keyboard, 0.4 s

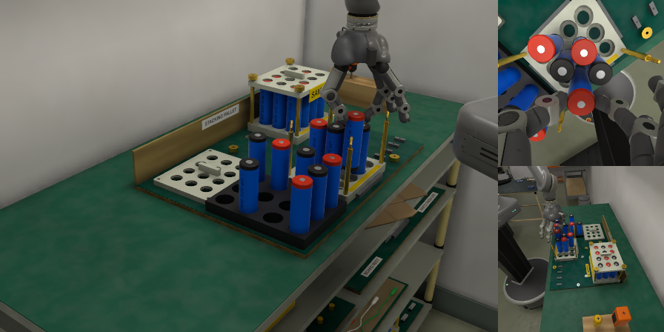R 229 440 1112, 4 100 0, 98 -3 21, 30, tips 0 -28 175, 30 95 176, 0 26 177, -30 95 176. Base. Camera 623, 1 45 89, 100 -2 0

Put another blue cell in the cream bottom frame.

> a1 f33 s3 x15
